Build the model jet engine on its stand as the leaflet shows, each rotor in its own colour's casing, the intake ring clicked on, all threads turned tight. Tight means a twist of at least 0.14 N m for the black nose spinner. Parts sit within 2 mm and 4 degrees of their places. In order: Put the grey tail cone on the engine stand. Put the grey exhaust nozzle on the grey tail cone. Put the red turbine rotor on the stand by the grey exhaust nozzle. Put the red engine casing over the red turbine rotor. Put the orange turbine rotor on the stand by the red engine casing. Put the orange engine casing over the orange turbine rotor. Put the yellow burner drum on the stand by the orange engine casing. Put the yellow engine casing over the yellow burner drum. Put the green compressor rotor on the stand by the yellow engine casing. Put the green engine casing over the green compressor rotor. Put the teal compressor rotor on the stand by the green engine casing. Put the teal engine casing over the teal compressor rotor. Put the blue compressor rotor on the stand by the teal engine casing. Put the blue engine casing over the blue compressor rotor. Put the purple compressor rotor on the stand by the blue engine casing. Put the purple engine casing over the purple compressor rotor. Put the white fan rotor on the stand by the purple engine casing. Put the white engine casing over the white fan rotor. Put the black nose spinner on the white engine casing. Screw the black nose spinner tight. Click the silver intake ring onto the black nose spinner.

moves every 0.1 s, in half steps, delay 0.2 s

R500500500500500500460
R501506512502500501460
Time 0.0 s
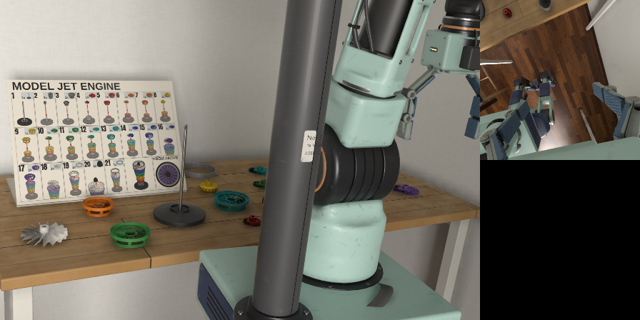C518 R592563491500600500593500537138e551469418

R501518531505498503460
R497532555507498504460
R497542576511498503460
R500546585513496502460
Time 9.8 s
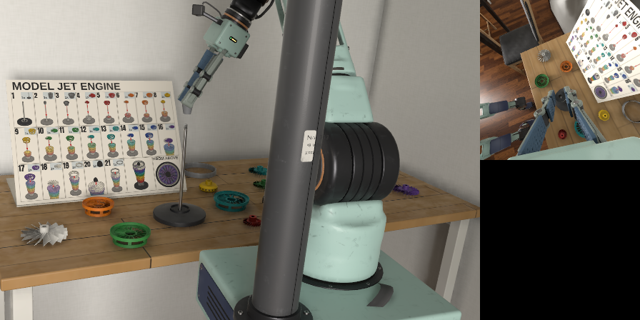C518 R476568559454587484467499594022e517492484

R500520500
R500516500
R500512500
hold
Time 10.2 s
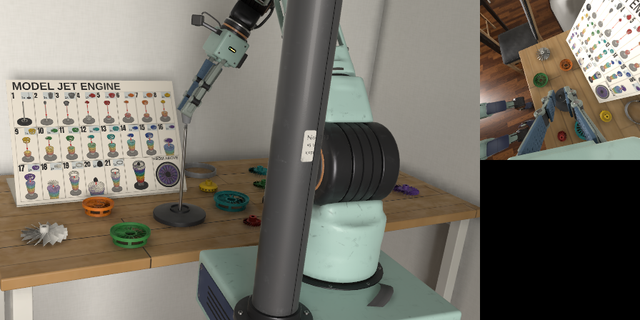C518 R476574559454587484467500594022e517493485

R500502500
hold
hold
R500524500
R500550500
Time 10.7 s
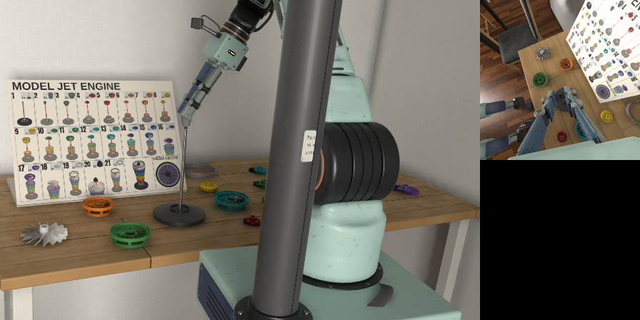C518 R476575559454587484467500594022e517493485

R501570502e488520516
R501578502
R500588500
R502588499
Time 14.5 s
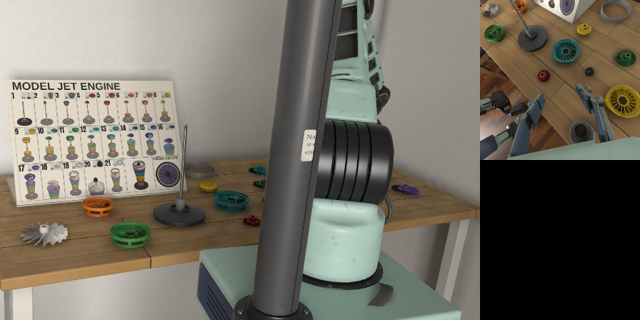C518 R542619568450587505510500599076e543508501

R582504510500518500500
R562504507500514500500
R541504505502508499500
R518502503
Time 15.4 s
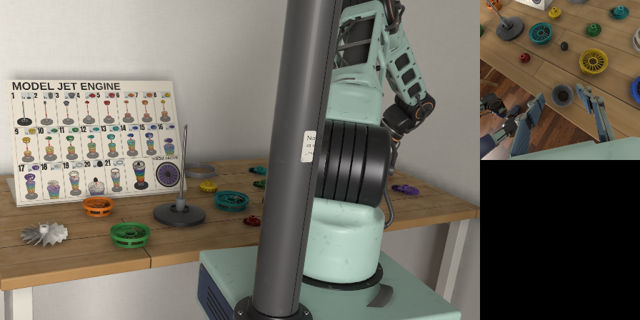C518 R568620571452586515529500596076e556513502

R495530504
R498526501
R500524500
R500522500
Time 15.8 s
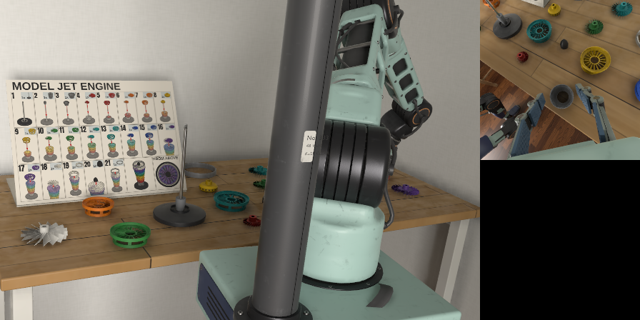C518 R567624572452586514529500596076e556515504

R500512500
hold
hold
R501500502500502500460
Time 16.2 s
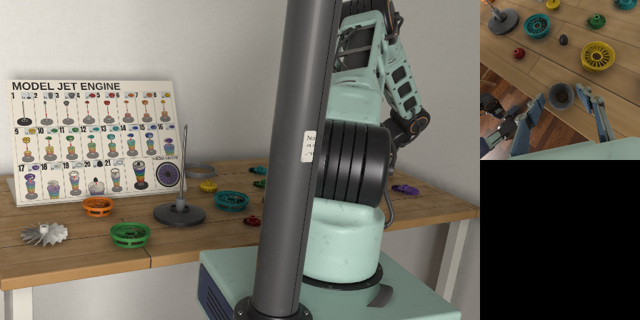C518 R567629572452586515529500596076e557517505

R500500500500500500460
R500500500500500500460
R500500500500500500460
R500500500500500500490
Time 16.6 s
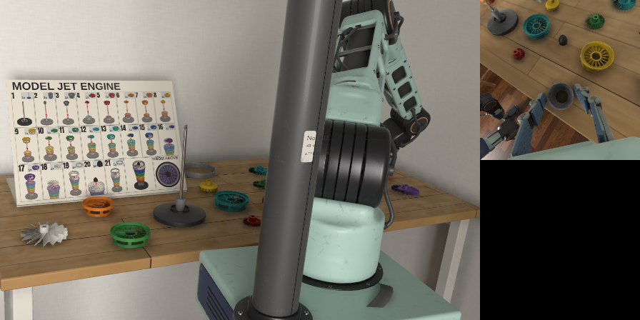C518 R567629572452586515529500596063e557517505

R500500500500500500490
R500500500500500500490
hold
hold
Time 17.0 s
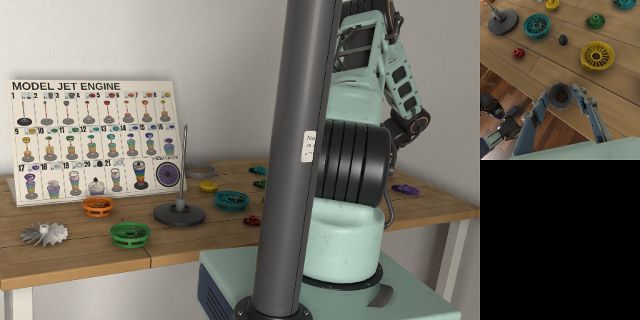C518 R567629572452586515529500596058e557517505

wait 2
R498478501e487490498
R494454500
R485432498499496498500
R474422495498494501500
R458418493498492501500
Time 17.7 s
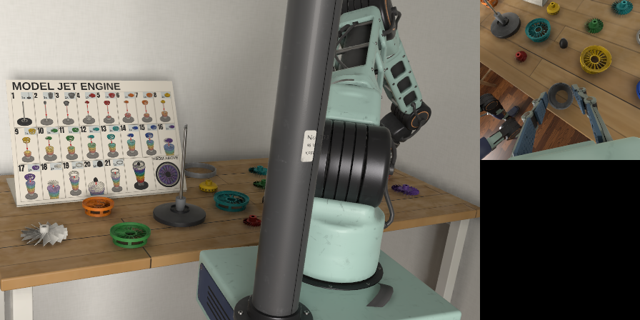C518 R566624572452586515529499596058e555515504

R448420492500490500500
R437422491500486500500
R429426491498484501500
R424434489498484501500e460468476
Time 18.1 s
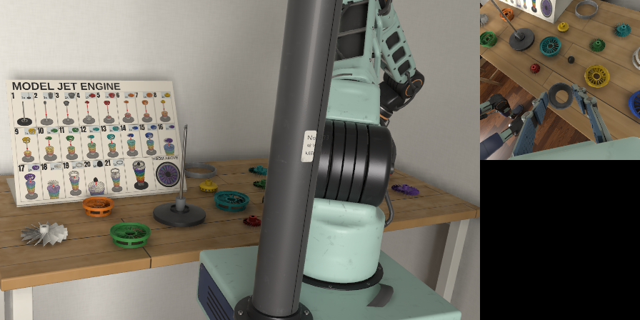C518 R558607570452587512524499597058e549504497

R422436489501484502500e462470476
R416438489501482502500
R416444489498482501500
R409450487498482501500
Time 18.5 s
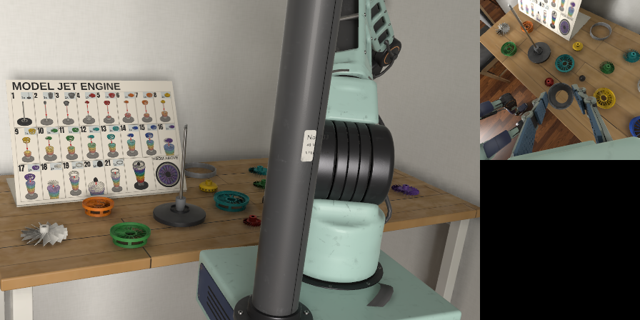C518 R541591568451587506512499599058e540496491

R409454487500482500500
R407458487501482502500
R407462487499480502500
R402464487499480502500e464498492
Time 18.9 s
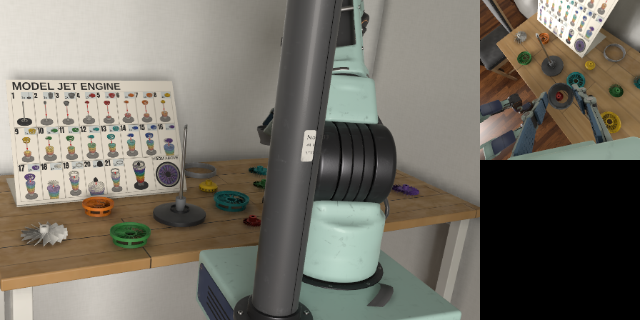C518 R522580565451587499498500600058e533491486

R402466487500480500500
R402466485500480500500
R407466487500482500500
R411472488501482502500
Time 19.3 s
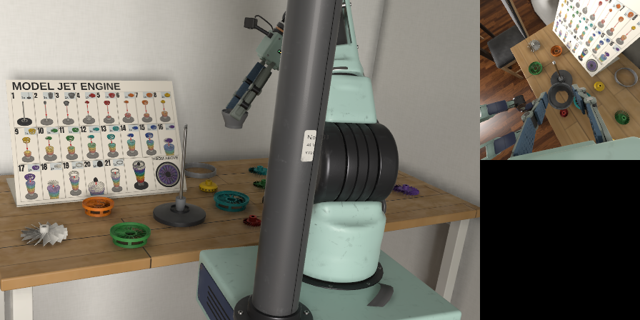C518 R501571562451587492483500599058e526490484

R418482489501484502500
R443498491501488502500
R467510495
R485512498499498502500
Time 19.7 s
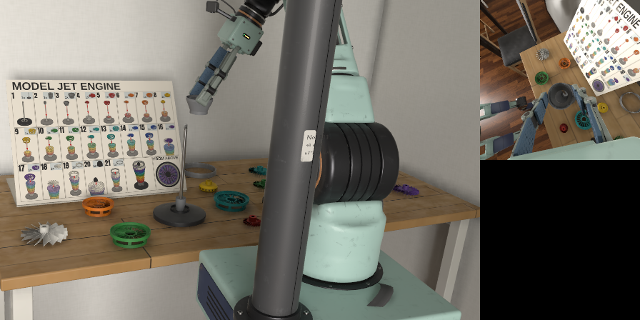C518 R481566560453587485470500595058e520491483

R496508499
R502506499
R502504499
hold
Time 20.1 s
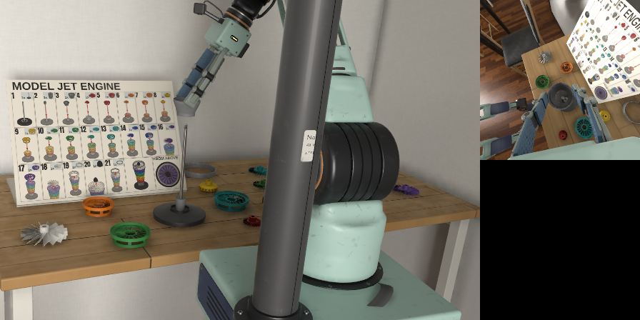C518 R477567559453586483467500594058e518492484

hold
R500522500
R501548502
R499574502e487518512
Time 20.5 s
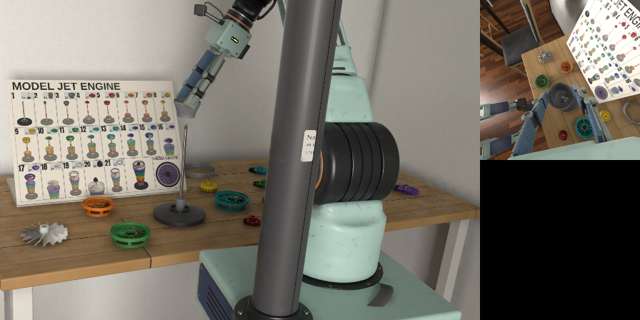C518 R477568559452586484467500594058e518492484

R500588500
R500594500
R501594502
R501594502502500499500
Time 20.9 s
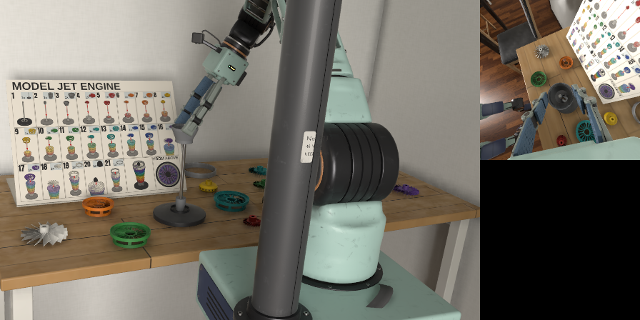C518 R477585559452586483467500594058e516496487

R500594500
R500594500e487536527
R500588500
R500574500
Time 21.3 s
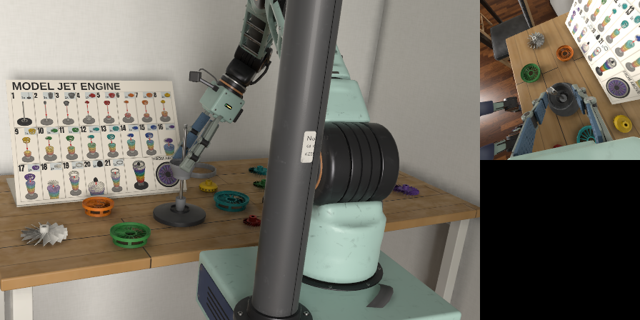C518 R477606559452586483467500594058e516503493

R502554499
R500536500
R500522500
R502514499
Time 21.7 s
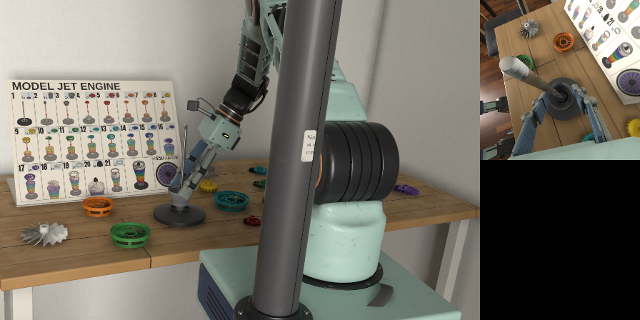C518 R477621559452586483467500594058e514510499

R502512499
R500512500499500498500
R500512500
hold
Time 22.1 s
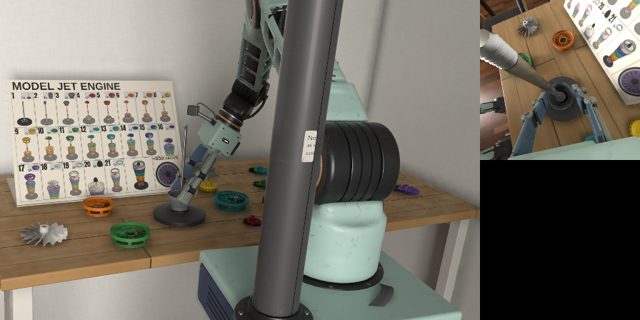C518 R477623559452586484467499594058e514512500

hold
R500506500
R500498500
R500492500
R499488498
R500490500
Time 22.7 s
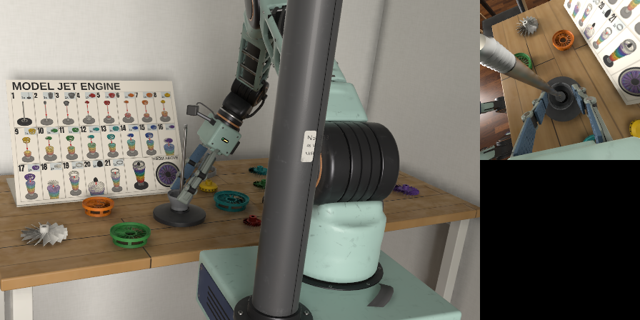C518 R477623559453587484467500594058e514511499

hold
hold
hold
R502508499
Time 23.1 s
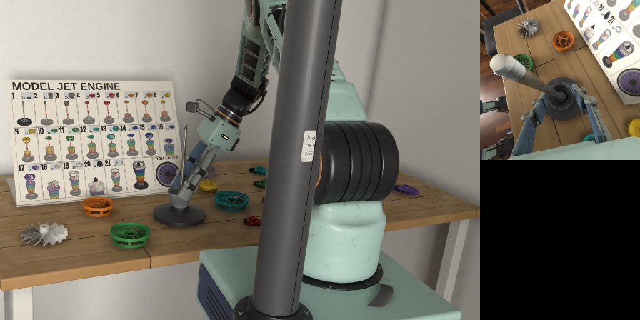C518 R477621559453587484467500594058e514510499

R501514498
R501516498
R500512500
R500508500
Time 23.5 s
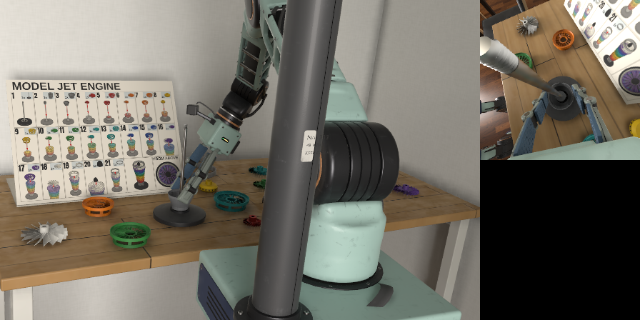C518 R477623559453587484467500594058e514511499

hold
hold
R500502500500500500517
hold
hold
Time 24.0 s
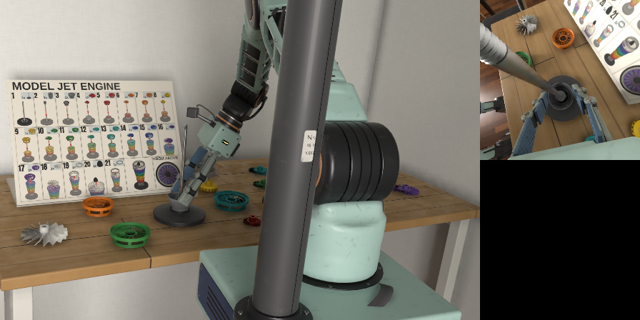C518 R477624559453587484467500594058e514512500

hold
hold
hold
hold
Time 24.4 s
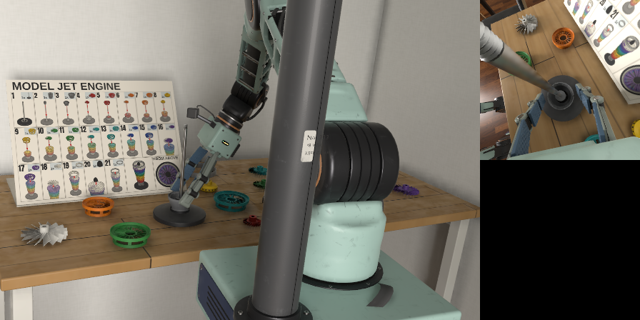C518 R477624559453586484467500594076e514512500

hold
R511484503
R524468505
R548462507500504500500e516478491
R566466506500508500460
R582480503500510500460
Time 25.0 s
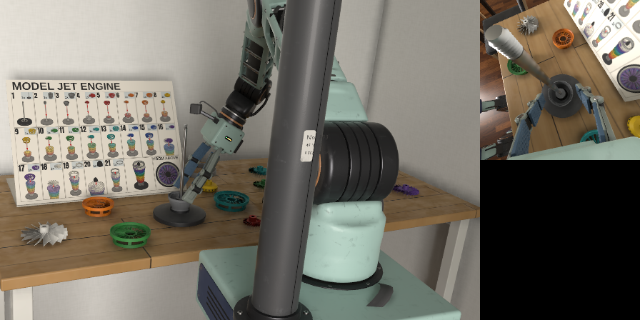C518 R479621560453587484467500594076e516510499

R589498497498510501460
R591512497498512501465
R588518495500514500500
R582518495499512498500e528500504
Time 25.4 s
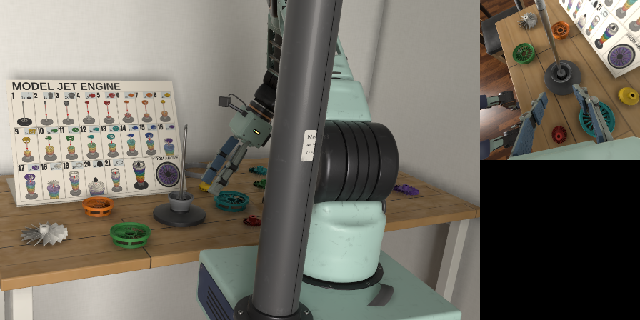C518 R496617560451586487474500596057e523505498

R574514495499510498500e524502503
R553512497500508500500
R534508496500504500500
R516506497499502498500
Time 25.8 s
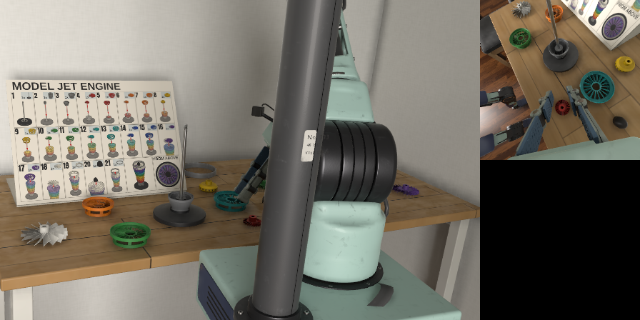C518 R514620559451587492483500599034e531505499

hold
hold
hold
R500514500
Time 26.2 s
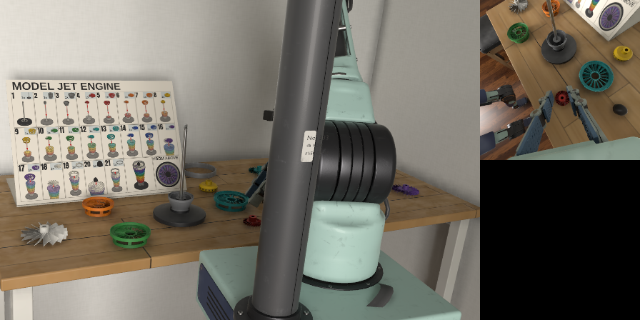C518 R519622559450587493485500599034e533505499

R499530498
R499538498
R499536498
R500530500
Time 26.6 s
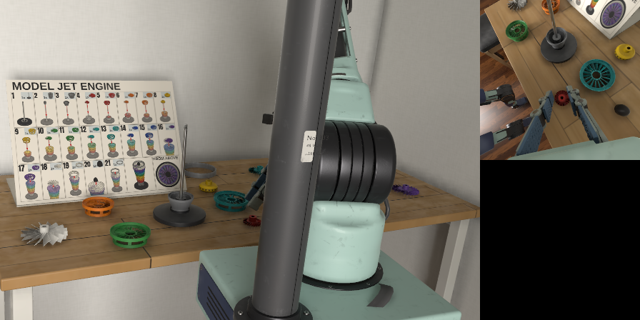C518 R519625558451587493485500599034e533507500

R500524500
R500512500
hold
hold
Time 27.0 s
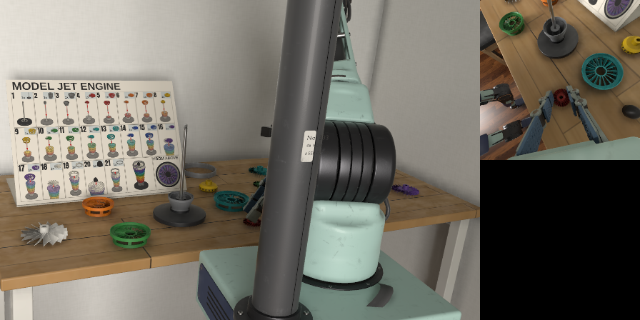C518 R519631558451587493485500599034e534511503

R500500500500500500466
hold
hold
hold
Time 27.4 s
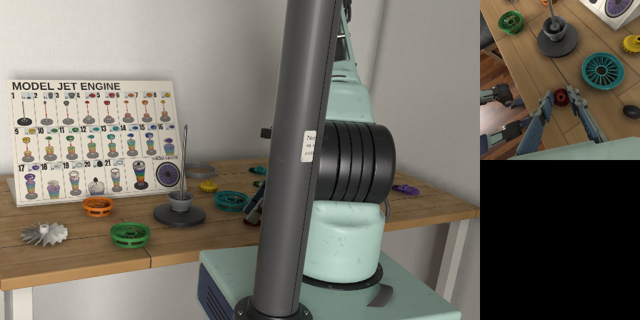C518 R519632558451587493485500599032e534511503

hold
hold
hold
hold
